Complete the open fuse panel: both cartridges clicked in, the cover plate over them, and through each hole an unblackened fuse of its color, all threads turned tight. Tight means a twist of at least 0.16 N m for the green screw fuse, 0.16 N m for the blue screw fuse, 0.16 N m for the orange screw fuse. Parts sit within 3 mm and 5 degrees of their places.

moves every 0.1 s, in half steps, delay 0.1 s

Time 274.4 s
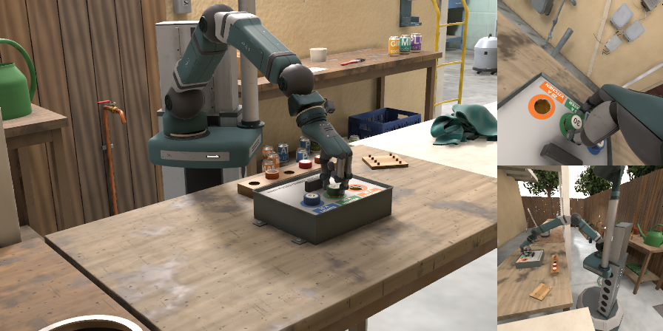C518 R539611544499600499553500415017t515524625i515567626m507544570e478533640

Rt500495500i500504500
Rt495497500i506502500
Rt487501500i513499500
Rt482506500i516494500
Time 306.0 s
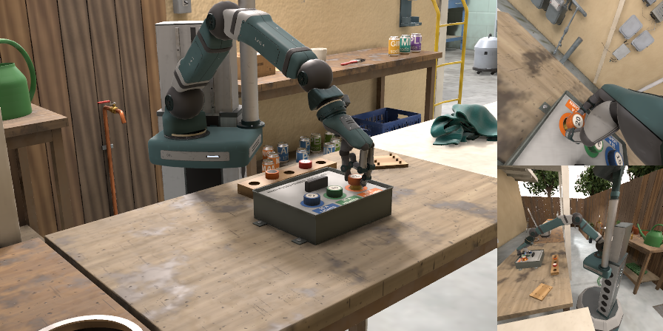C518 R552610555499600499561500420018t517524625i515570625m507545569e482532645

Rt495497499i504503499
Rt487501500i513499500
Rt481506500i518494500
Rt483509500i516492500
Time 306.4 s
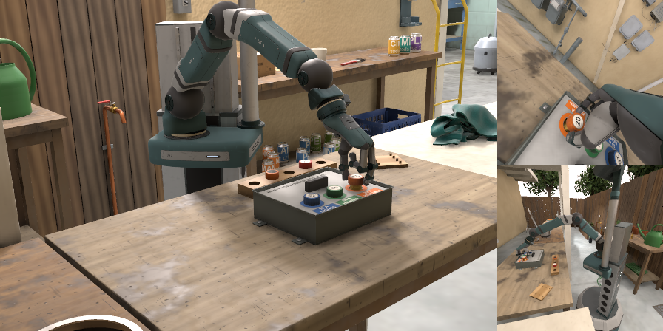C518 R552610555499600499561500420022t510521625i523572625m507545569e482532645

Rt492510499i507491499
Rt502512499i499489498
Rt508513499i493488497
Rt510508500
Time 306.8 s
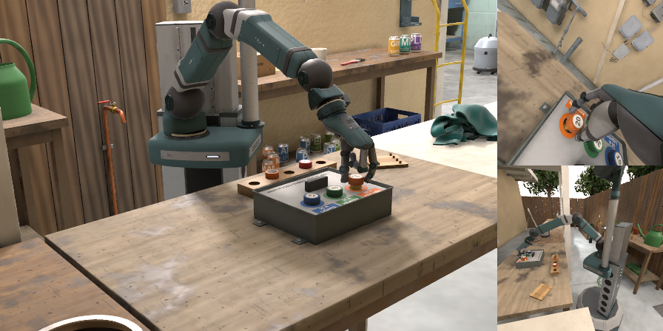C518 R552610555499600499561500420006t499532624i533561624m507545569e482532645

R500500500t510507500i494492498
Rt511506499i494493498
Rt511506499i492493498
Rt512507498i491493497
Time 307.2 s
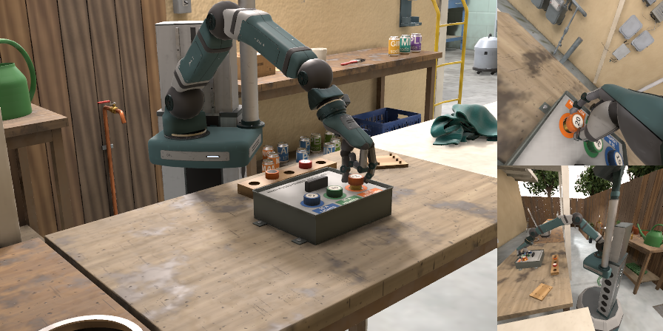C518 R552610555499600499561500420008t502531625i530563625m507545569e482532645

Rt514508498i491493497
Rt514509497i492492497
Rt513511497i492490497
Rt511512497
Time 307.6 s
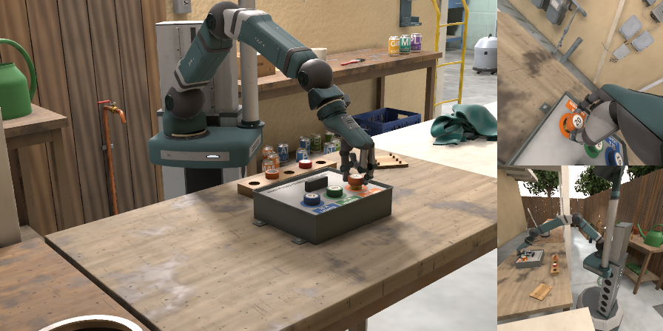C518 R552610555499600499561500420015t510526625i521568625m507545569e482532645

Rt506500500i495501500
Rt504497500i498503500
Rt502496500i499505500
Rt498496499i502503499
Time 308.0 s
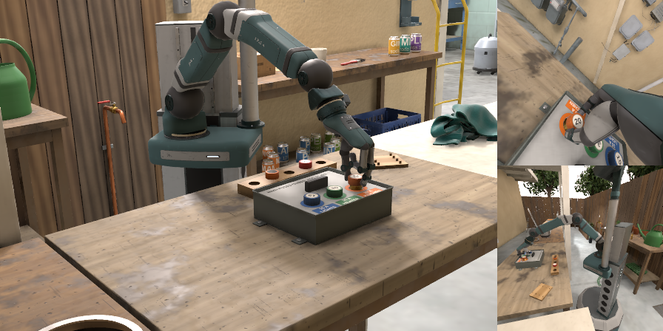C518 R552610555499600499561500420019t518523625i514571625m507545569e482532645

Rt490499499i510501499
Rt483504500i517496500
Rt481508500i518492500
Rt488509500i511491500
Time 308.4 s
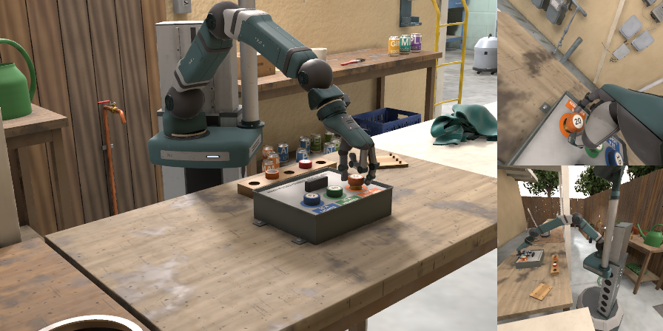C518 R552610555499600499561500420020t505523625i527571625m507545569e482532645

Rt498511499i501490499
Rt507513499i495488498
Rt509512499i492488497
Rt510507500i494492498
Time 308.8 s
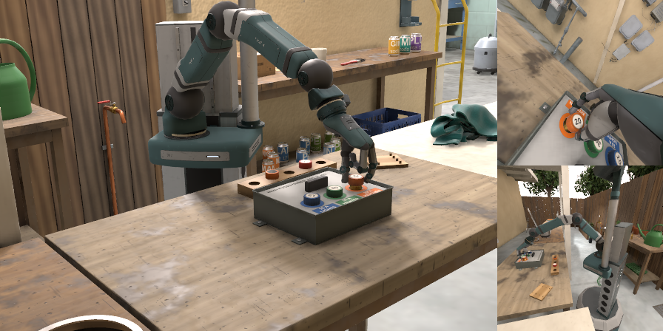C518 R552610555499600499561500420005t499533624i533561625m507545569e482532645

Rt510506500i493492498
Rt511506499i493493497
Rt512506498i492493497
Rt513507497i491493496
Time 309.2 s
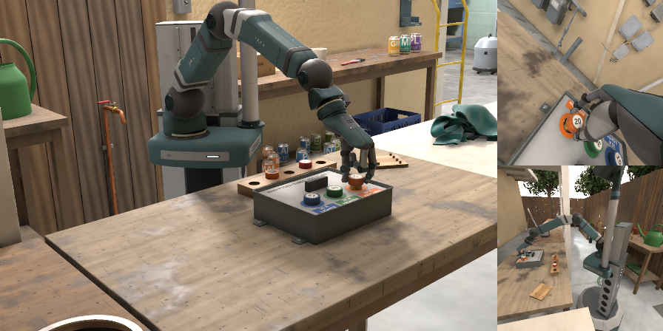C518 R552610555499600499561500420010t502530625i529564625m507545569e482532645

Rt513507497i491492496
Rt513509497i492491497
Rt511511497i494489497
Rt509512497
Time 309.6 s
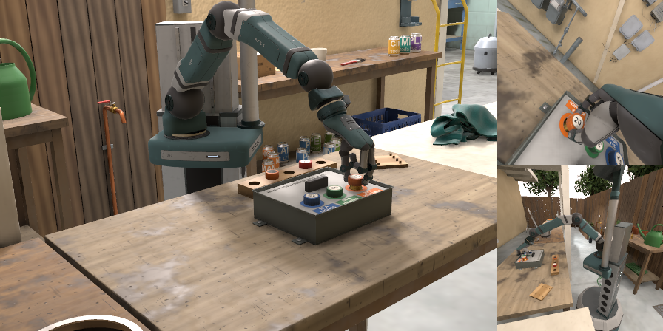C518 R552610555499600499561500420015t513526624i519568625m507545569e482532645

Rt504498500i497501500
Rt502495500i498504500
R500500500t500495500i500504500
Rt493497500i506503500
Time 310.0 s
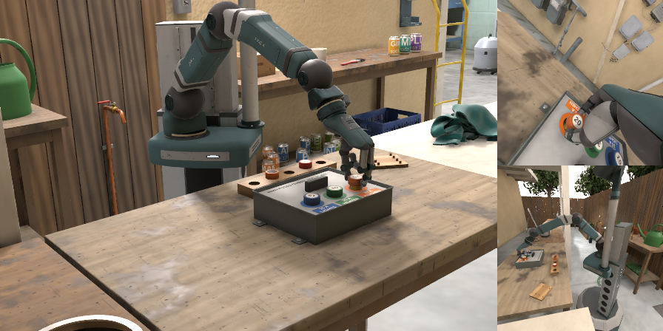C518 R552610555499600499561500420020t518523624i514571625m507545569e482532645

Rt485502500i514498500
Rt481507500i518493500
Rt485510500i514491500
Rt494510499i506491499
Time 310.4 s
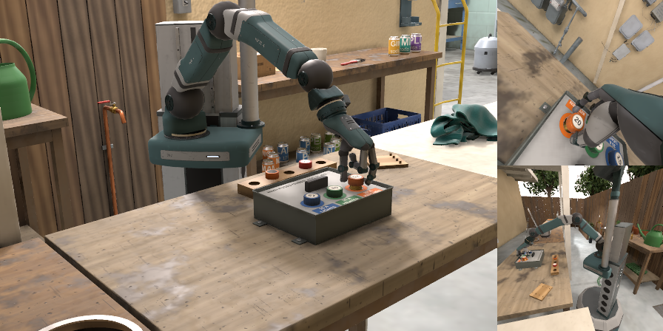C518 R552610555499600499561500420017t502524625i530569625m507545569e482532645

Rt503512499i497489498
Rt509512499i493488497
Rt510507500
Rt510506500i494492498
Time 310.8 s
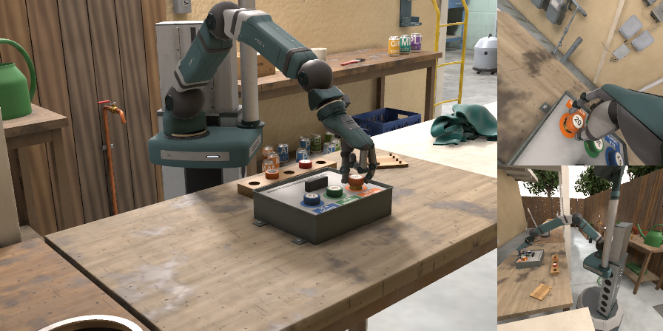C518 R552610555499600499561500420005t499532624i532561625m507545569e482532645

Rt511506499i493493497
Rt512506499i492493497
Rt513507498i491493497
Rt514508498i491492497
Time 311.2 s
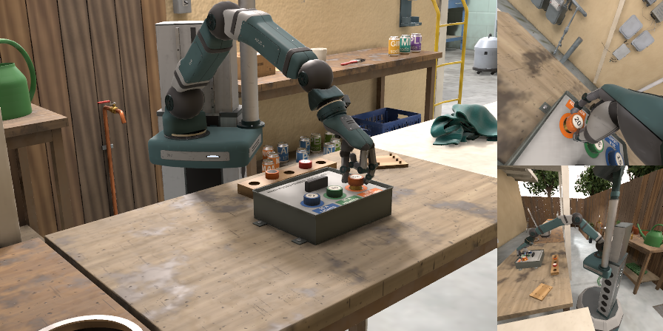C518 R552610555499600499561500420010t503529625i528564625m507545569e482532645

Rt514510497i491491497
Rt513511497i493490497
Rt511513497
Rt506500500i497501500
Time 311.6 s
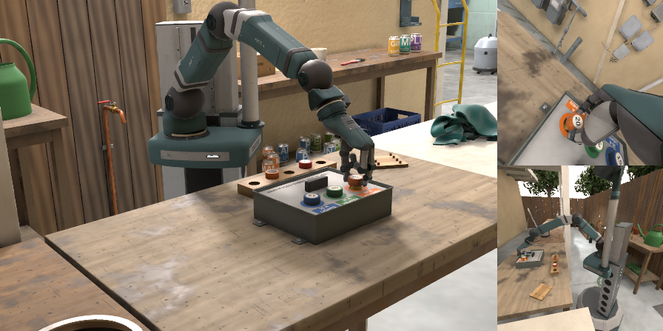C518 R552610555499600499561500420017t514525625i516568625m507545569e482532645

Rt504497500i498504500
Rt503496499i499505499
Rt497497499i503503499
Rt488500500i511500500
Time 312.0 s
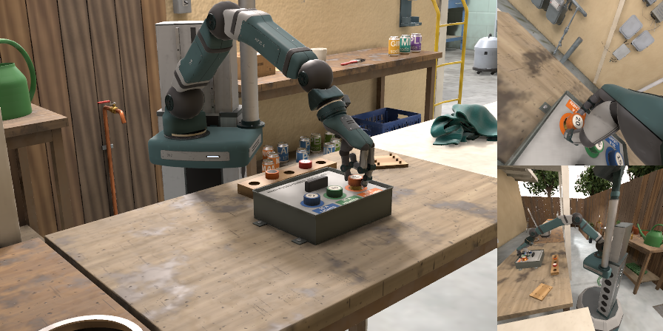C518 R552610555499600499561500420022t518522625i515572625m507545569e482532645

Rt482505500i517495500
Rt482509500i517492500
Rt490510500i509491500
Rt500511500i500490499
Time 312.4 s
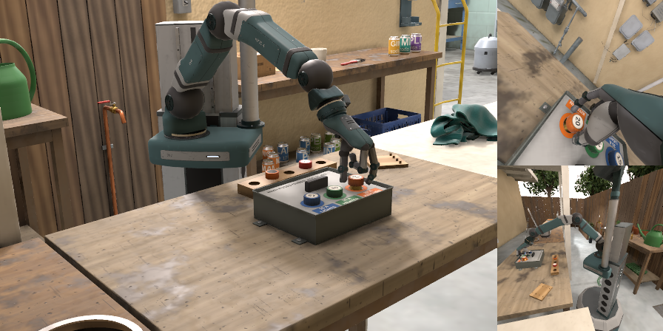C518 R552610555499600499561500420015t499526625i533567625m507545569e482532645

Rt508512499i494488498
Rt510512499i493488497
Rt509506500i494492498
Rt510505499i494493497
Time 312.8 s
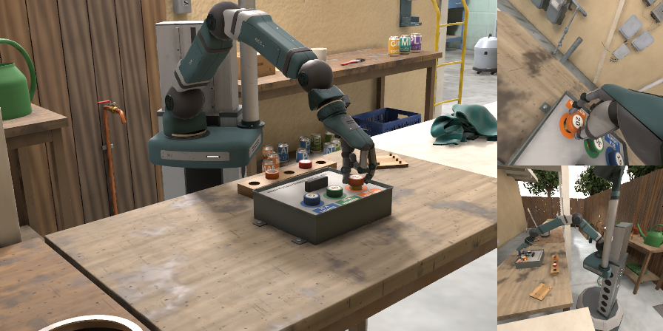C518 R552610555499600499561500420003t501534625i532561625m507545569e482532645

Rt511504499i493494497
Rt512505498i492493497
Rt513506498i491493497
Rt513508497i491492497
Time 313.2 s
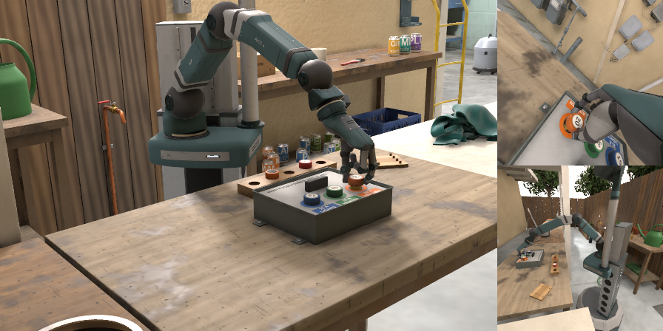C518 R552610555499600499561500420011t505529625i527565625m507545569e482532645

Rt513510497i492491497
Rt511511497i494489497
hold
Rt504498500i497502500
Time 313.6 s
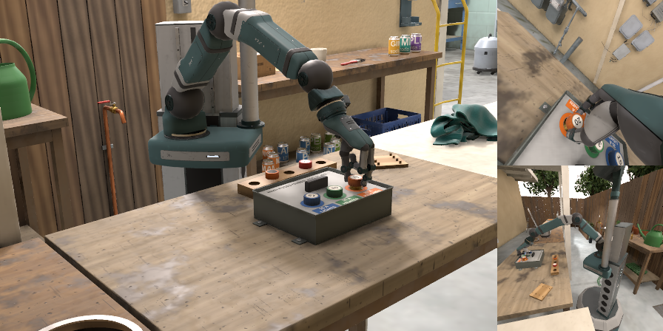C518 R552610555499600499561500420016t516525625i516568625m507545569e482532645

Rt502495500i498505500
R499500502t499495500i500505500
Rt492498500i508502500
Rt484503500i516497500
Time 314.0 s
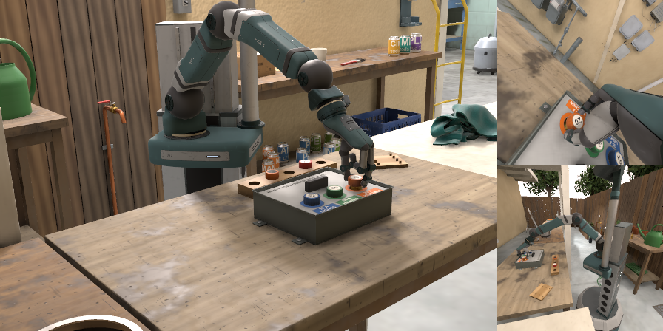C518 R552610555499600499561500420023t517521625i515573625m507545569e482532645

Rt481508500i519492500
Rt486509499i512491499
Rt496511499i503490499
Rt505512499i495489498
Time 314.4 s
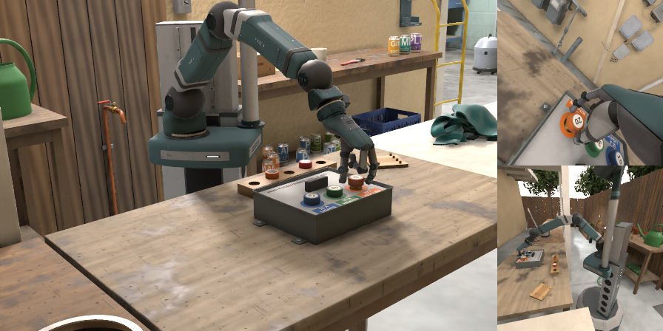C518 R552610555499600499561500420012t497528625i534565625m507545569e482532645

Rt509512499i493488497
Rt510507500i494491498
Rt510506500i494492498
Rt511506499i493492497
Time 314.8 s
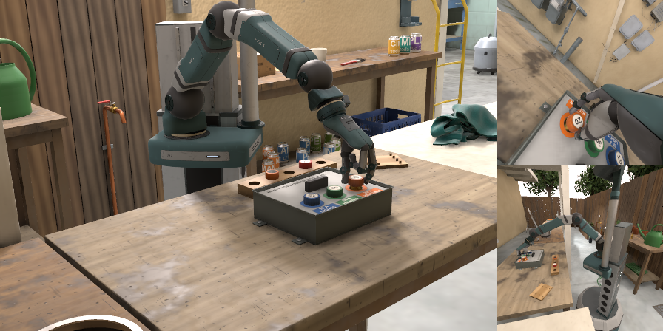C518 R552610555499600499561500420006t500532624i532562625m507545569e482532645

Rt512506498i492493496
Rt513507498i491492497
Rt514508498i491492497
Rt514509497i491491497
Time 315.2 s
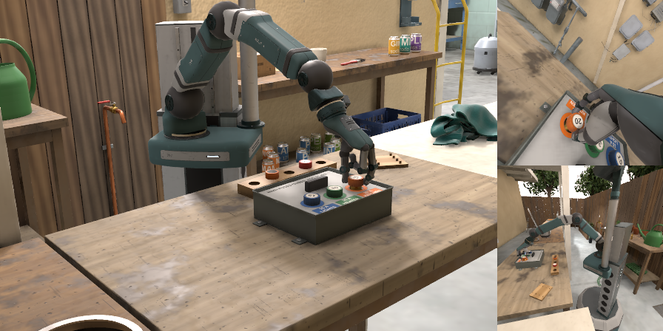C518 R552610555499600499561500420013t506528624i525566625m507545569e482532645

Rt513511497i493489497
Rt511512497
Rt505499500i497501500
R500498500t502496500i498503500
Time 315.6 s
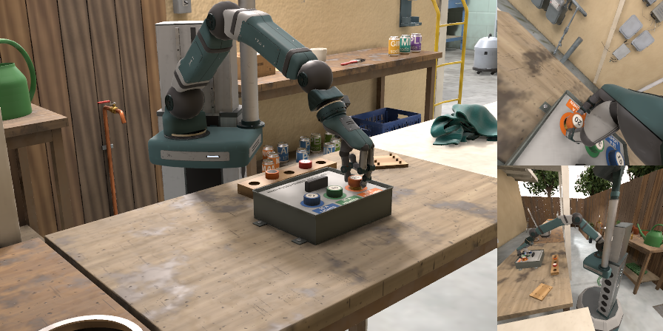C518 R552611555499600499561500420016t517525625i515569625m507545569e482532645

Rt501495499i499504499
R500500500t495497499i504503499
Rt487500500i513499500
Rt481506500i518494500
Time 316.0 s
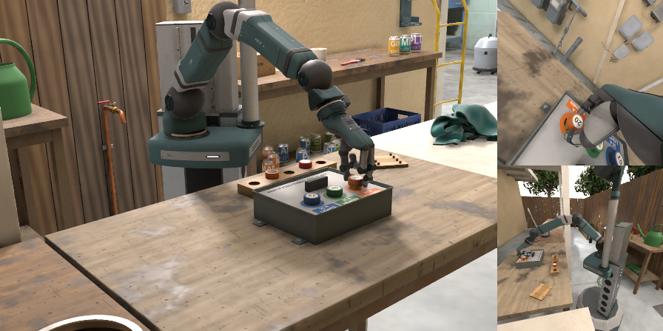C518 R552610555499600499561500420023t515521624i517573625m507545569e482532645

Rt483509500i516492500
Rt492510500i507491500
Rt502511500i498489499
Rt509513499i493487497
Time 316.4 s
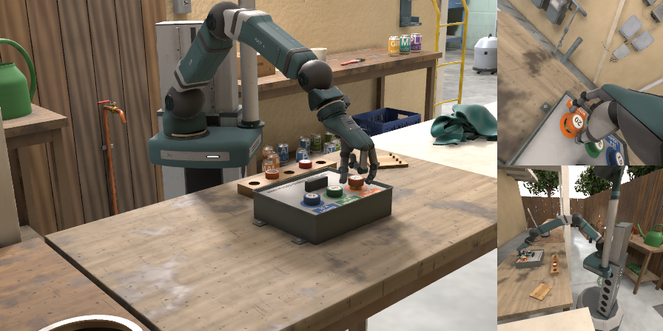C518 R552610555499600499561500420010t497530624i534564625m507545569e482532645

Rt511508500
Ri494492498
Rt511506499i494493497
Rt511507499i492493497
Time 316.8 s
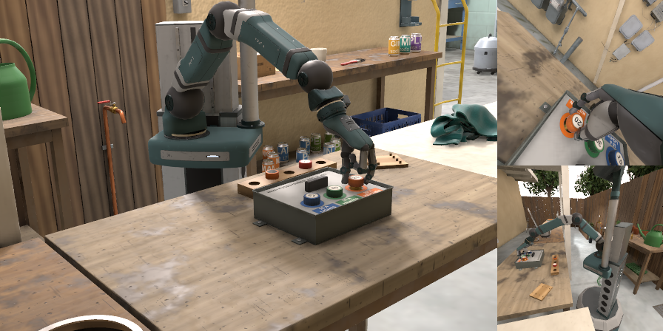C518 R552610555499600499561500420007t501531625i531562625m507545569e482532645

Rt513507498i492493497
Rt514508498i491493497
Rt514509497i491492497
Rt513511497i492490497
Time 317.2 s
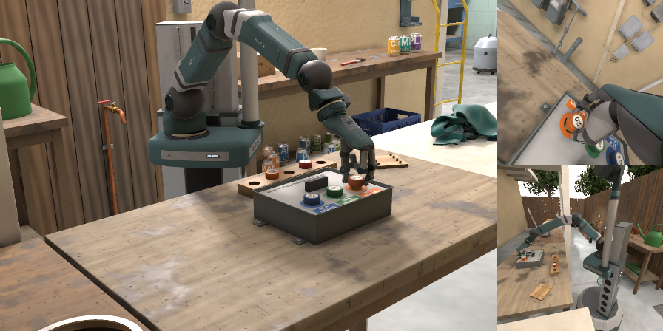C518 R552611555499600499561500420014t508527625i523567625m507545569e482532645

Rt511512497
Rt506500500i496500500
Rt504497499i498503499
Rt503495499i499504499
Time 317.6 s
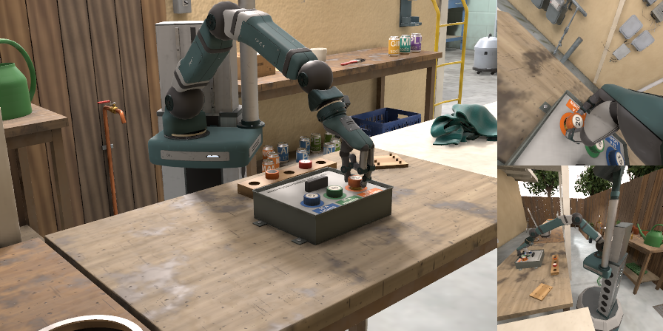C518 R552611555499600499561500420018t516524625i515569626m507545569e482532645

Rt499496499i502503499
R498500499t490499500i509501500
Rt482504500i516496500
Rt481509500i518492500
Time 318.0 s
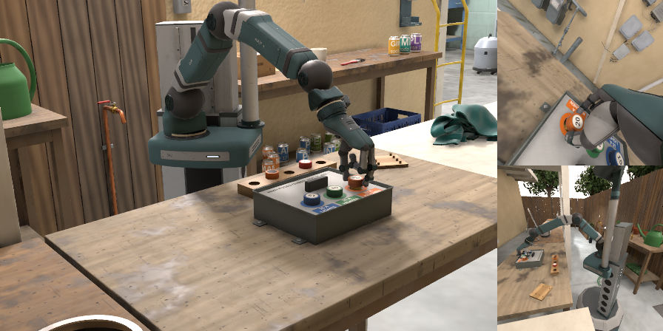C518 R552610555499600499561500420023t512521624i520572625m507545569e482532645

Rt488510500i511491500
Rt499511500i502490499
Rt506512499i494488498
Rt509512499i492488497
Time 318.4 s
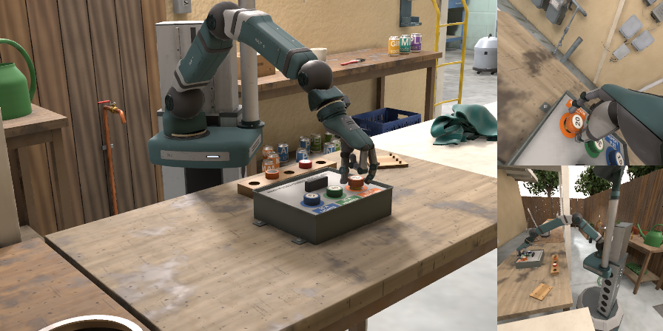C518 R552611555499600499561500420007t498531624i534562624m507545569e482532645

Rt510507500i494492498
Rt511506500i494492498
Rt512506499i493493497
Rt513507498i492493497
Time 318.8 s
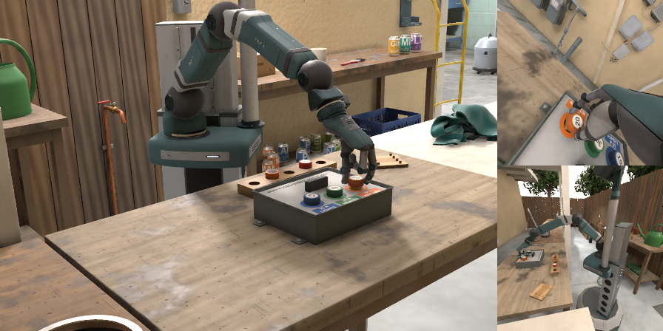C518 R552610555499600499561500420008t501531625i531562625m507545569e482532645

Rt514508498i491493497
Rt514509497i491492497
Rt513510497i491491497
Rt512512497i493489497
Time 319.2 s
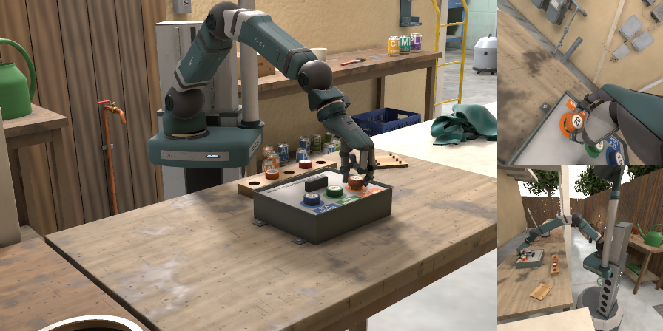C518 R552611555499600499561500420015t510526625i522567625m507545569e482532645

hold
Rt504499500i497502500
Rt503496500i499505500
Rt501496500
